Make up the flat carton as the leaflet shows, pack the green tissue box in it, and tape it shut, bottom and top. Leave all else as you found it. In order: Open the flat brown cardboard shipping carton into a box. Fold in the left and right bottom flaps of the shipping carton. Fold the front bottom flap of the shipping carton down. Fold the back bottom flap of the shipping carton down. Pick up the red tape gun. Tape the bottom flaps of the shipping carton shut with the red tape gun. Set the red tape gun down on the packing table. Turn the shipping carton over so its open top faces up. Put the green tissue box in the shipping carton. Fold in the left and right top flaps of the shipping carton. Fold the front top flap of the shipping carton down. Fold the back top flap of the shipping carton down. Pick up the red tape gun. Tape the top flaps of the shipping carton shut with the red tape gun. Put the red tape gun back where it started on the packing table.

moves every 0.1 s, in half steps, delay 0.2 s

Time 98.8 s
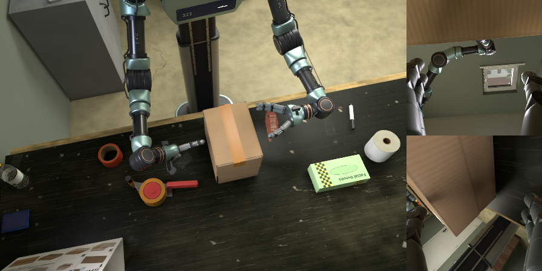C561 R476789389566559546430571510126t500425645i512574647m488574647e430744441 L552773408402500480519487403126t500575645i512426647m488426647e579750490

R513484511529524495500
R511484511529524495500
R511482509531524493500
R511484509533524493500
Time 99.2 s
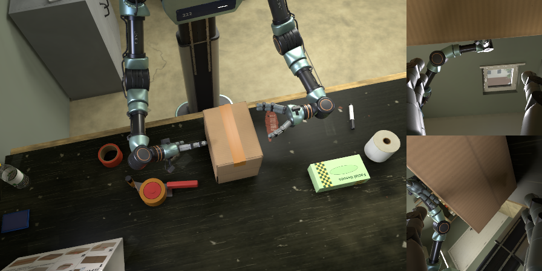C561 R479786391577547544437569536126t500425645i512574647m488574647e428745444 L552773408402500480519487403126t500575645i512426647m488426647e579750490

R509484509531522493500
R507484509531522493500
R505484509533522493500
R503484506533522493500
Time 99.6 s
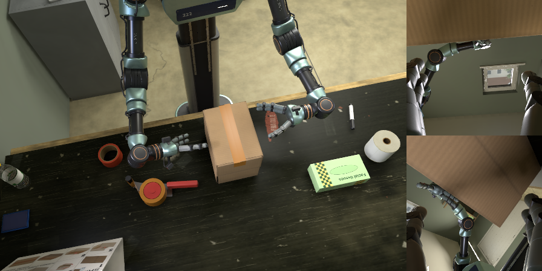C561 R481782392586533540449560561126t500425645i512574647m488574647e425747447 L552773408402500480519487403126t500575645i512426647m488426647e579750490

R503482506533520493500
R503482506533518493500
R501482506535518493500
R500482504535518491500
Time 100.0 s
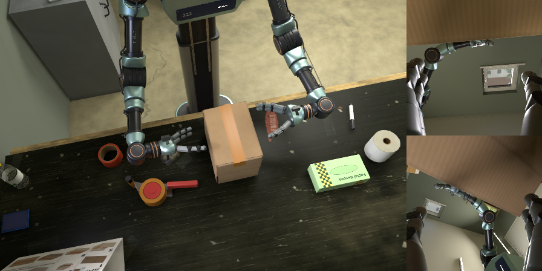C561 R482779393592520533462545581126t500425645i512574647m488574647e423749451 L552773408402500480519487403126t500575645i512426647m488426647e579750490

R498482504533518491500
R497484506533516491500
R498482504535516491500
R498486504527512492500
